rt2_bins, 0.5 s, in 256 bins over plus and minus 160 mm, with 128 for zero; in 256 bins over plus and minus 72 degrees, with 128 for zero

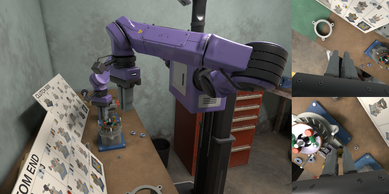R 521 -37 111, 0 0 -100, 86 -51 0, 16. L 420 330 317, 0 0 -100, 48 -88 0, 13. Base. Camera 450 849 534, -16 -93 -34, -98 18 -1

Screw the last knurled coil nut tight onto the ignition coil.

0 128 127 128 128 128 139 185 128 128 128 128 128 128 220 128 128 128
